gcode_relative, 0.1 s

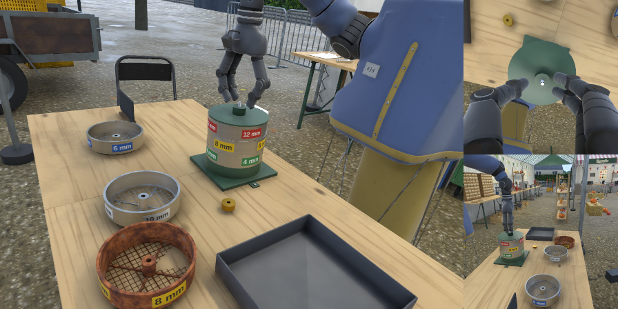R 656 -33 217, 0 0 -100, 32 -95 0, 45, tips 0 -34 176, 15 34 178, -15 33 178. Camera 1049 622 445, -45 -76 -46, -88 46 9

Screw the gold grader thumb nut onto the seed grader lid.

G91 G1 X5.0 Y10.4 Z9.5 A0.1 B-0.1 C1.8 S44.8
